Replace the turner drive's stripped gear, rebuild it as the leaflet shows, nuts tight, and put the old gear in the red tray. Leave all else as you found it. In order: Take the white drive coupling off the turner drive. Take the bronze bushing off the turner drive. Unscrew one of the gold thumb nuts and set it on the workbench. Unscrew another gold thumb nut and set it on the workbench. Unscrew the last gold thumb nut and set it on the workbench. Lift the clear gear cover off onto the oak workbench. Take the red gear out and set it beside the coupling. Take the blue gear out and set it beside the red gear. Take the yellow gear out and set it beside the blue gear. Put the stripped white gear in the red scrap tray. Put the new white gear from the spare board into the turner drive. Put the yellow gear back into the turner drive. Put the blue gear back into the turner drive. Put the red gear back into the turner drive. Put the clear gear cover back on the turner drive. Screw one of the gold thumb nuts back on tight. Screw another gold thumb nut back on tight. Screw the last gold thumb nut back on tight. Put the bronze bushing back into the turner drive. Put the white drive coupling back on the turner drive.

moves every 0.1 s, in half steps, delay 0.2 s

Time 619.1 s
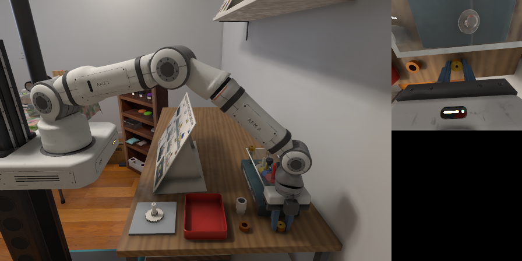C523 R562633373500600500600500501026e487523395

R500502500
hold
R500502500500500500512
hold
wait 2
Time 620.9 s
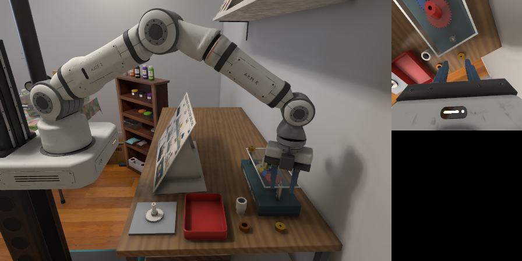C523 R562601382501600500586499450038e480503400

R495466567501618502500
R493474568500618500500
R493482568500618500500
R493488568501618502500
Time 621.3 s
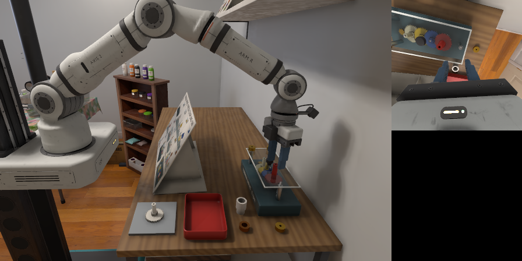C523 R560591396500600500520500402038e477494408

R493496568501618502500
R492498567501618502500
R493500568500618500500
R495502567500618500500
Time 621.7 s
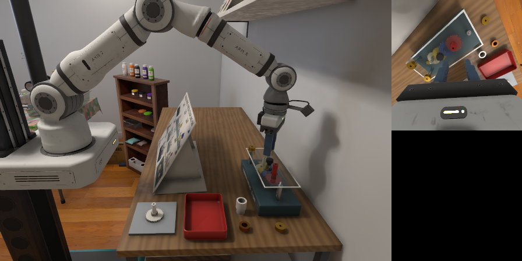C523 R559589413500600500431500427038e475490417

R494506566500618500500
R492506567500618500500
R493508568500616500500
R493512568501616502500
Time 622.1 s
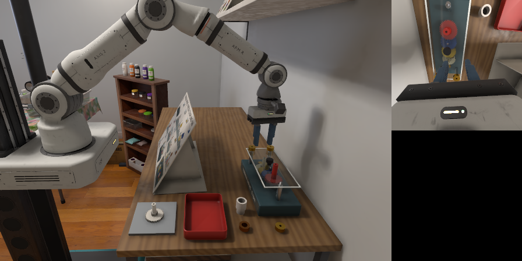C523 R558590427500600500400500504038e474489424

R494520566501616502500
R493526564500612500500
R494534554500594500500
R495540540500572500500
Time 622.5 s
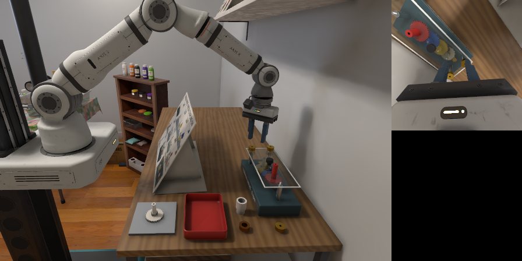C523 R557594441500600500435500576038e475491431

R499538522500542500500
R499530510500518500500
R499514503
hold
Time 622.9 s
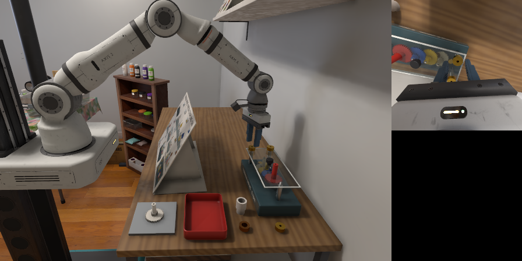C523 R556601447500600500465500594038e477494434

R500500500
hold
R500502500
R500512500
R501522502
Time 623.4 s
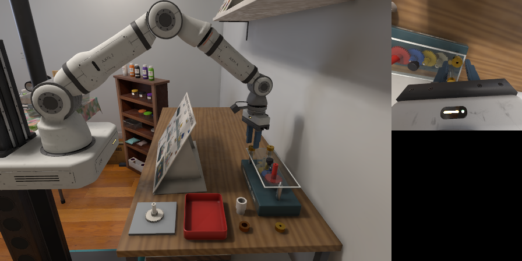C523 R556602447500600500466500594038e477495434

R501524502
R500518500
R499510498
hold
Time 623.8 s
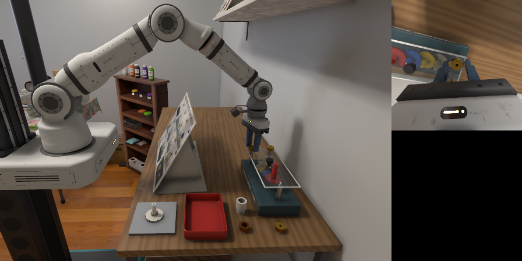C523 R556606447500600500466500594038e478497435

R500500500
hold
R498500501500500500462
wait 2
R500498500
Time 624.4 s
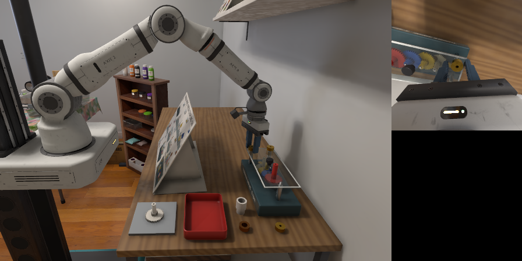C523 R556608447500600500466500594037e479497435

hold
hold
R500498500500492500500
R502498499500452500500
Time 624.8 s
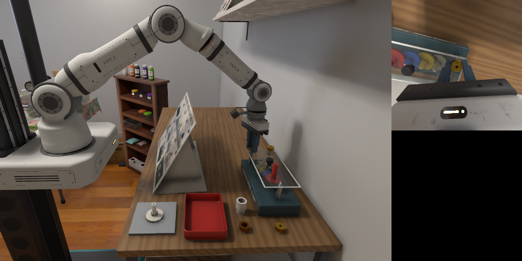C523 R556608447500600500466500594027e479497435

R500498500500406500500
R500498500500382500500
R500498500502378499500
R500498500502378499500
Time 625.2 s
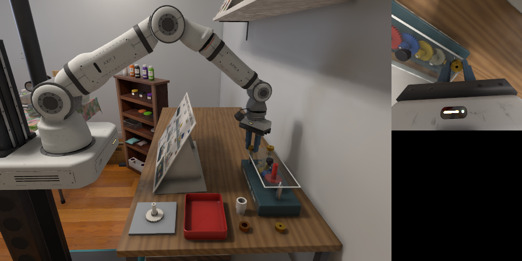C523 R556608447500600500429500570027e479498435

R500498500502378499500
R500498500502378499500
R500498500502378499500
R500498500502378499500
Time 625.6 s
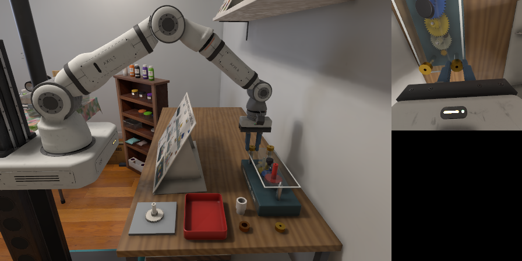C523 R556607447500600500402500478027e479498435

R500498500502376499500
R500498500502376499500
R498498501502378499500
R497498499502378499500
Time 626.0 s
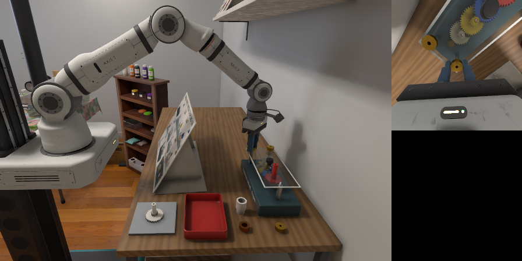C523 R556607447500600500456500410027e479498435

R497498499502378499500
R499498498502378499500
R499498498502378499500
R499498498500378500500
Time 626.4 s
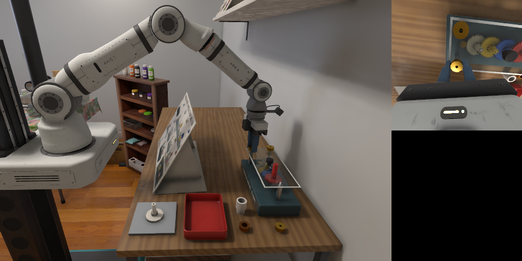C523 R556607447500600500541500409027e479497435

R499498498500378500500
R499498498500378500500
R499498498500378500500
R499498498500378500500
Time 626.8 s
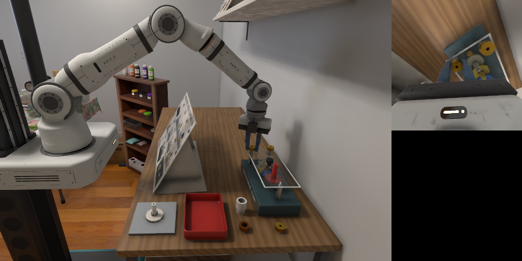C523 R556607447500600500593500463027e479497435

R499498498500376500500
R499498498502376499500
R501498497502378499500
R501498497500378500500
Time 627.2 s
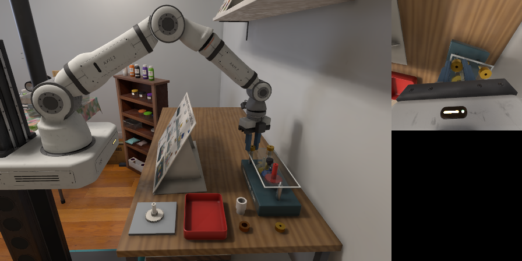C523 R556607447500600500587500549027e479497435

R501498497500386500500
R501498497502428499500
R502498499500472500500
hold
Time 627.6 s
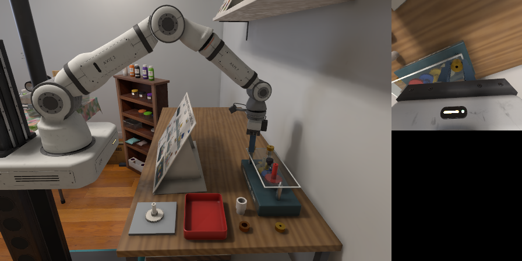C523 R556607447500600500520500598027e479497435

hold
R502498499500502500510
R502498499500512500507
R502498499500550500500
R499498498500592500500
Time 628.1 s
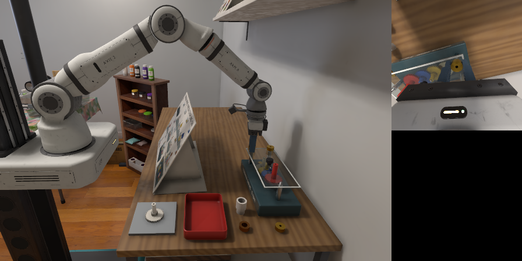C523 R556607447500600500518500598027e479497435

R498500501500616500500
R498500501500622500500
R500500500500622500500
R500500500498622501500
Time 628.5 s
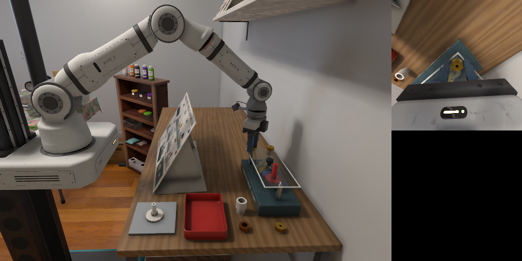C523 R556607447500600500567500574034e479497435

R500500500498622501500
R500500500500622500500
R500498500500624500500
R499498498500624500500
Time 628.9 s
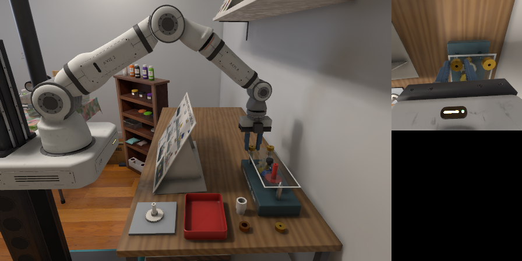C523 R556607447500600500599500484034e479497435

R498500501500622500500
R498500501501622502500
R500500500501622502500
R500500500498622501500
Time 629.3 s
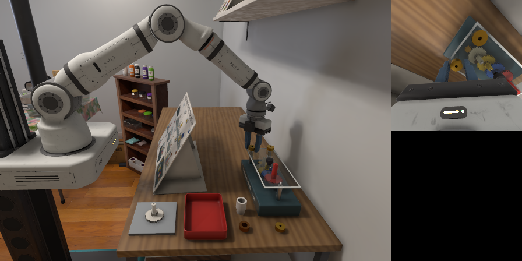C523 R556607447501600500559500419034e479497435

R500500500498622501500
R500498500500622500500
R499498498500622500500
R499500498500622500500
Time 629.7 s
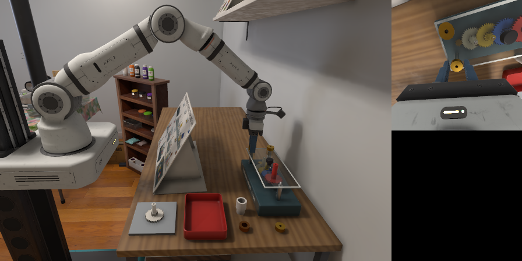C523 R556607447500600500464500407034e479497435

R498500501500622500500
R500500500500622500500
R500498500500622500500
R500500500498622501500
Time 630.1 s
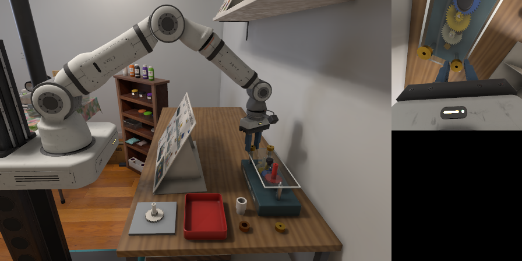C523 R556607447500600500405500468034e479497435

R500500500498622501500
R500500500500622500500
R500498500500622500500
R498498501500614500500
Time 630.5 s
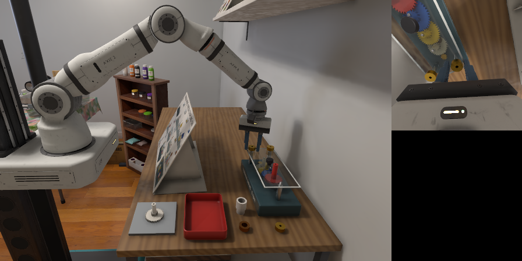C523 R556607447500600500410500544034e479497435

R498500501500574500500
hold
R500500500500504500500
hold
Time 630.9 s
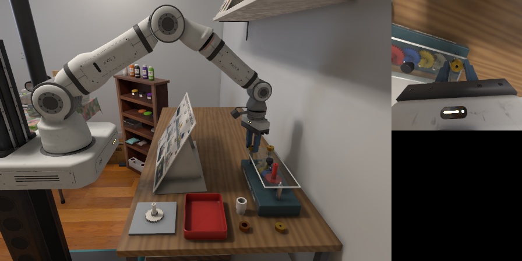C523 R556607447500600500464500593034e479497435

R500500500500500500467
hold
R499498498500498500500
R500498500500496500500
R500498500500486500500
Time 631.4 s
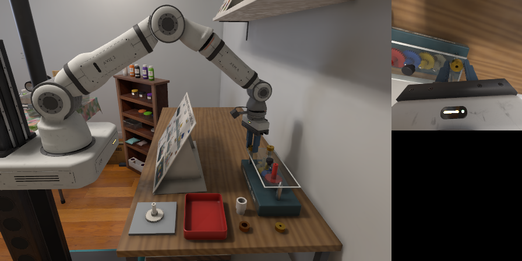C523 R556607447500600500466500594028e479497435

R500498500500450500500
R500498500500410500500
R500498500500388500500
R500498500502380499500
